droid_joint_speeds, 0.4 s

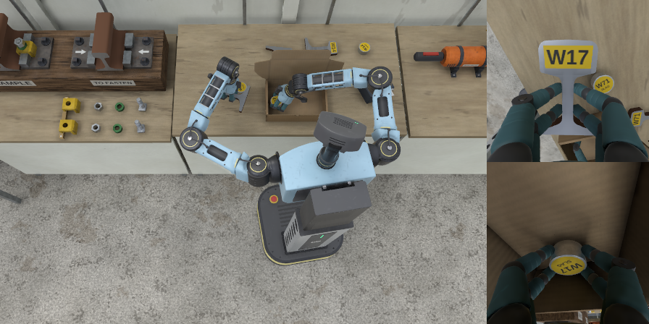R joints 98 15 -107 97 -90 53 107, 456 81 28, 15 34 -93, -91 41 1, 37, tips 19 -26 130, 19 27 131, -19 27 131, -19 -27 131. L joints 79 58 -65 101 -93 106 14, 478 286 122, -1 0 -100, 89 -46 -1, 11, tips 19 13 130, 19 -14 131, -19 -14 131, -19 14 131. Torso joints 595. Base. Camera -356 343 1789, 30 -4 -95, -16 -99 -1

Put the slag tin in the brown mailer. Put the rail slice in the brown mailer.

[0.00, 0.00, 0.00, 0.00, 0.00, 0.00, 0.00, 0.55, 0.000, -0.027, 0.003, 0.000, 0.032, 0.003, 0.000, 0.031, 0.003, 0.000, -0.031, 0.003, 0.00, 0.00, 0.00, 0.00, 0.00, 0.00, 0.00, 1.00, 0.000, 0.000, 0.000, 0.000, 0.000, 0.000, 0.000, 0.000, 0.000, 0.000, 0.000, 0.000, 0.000, 0.000, 0.000, 0.000]
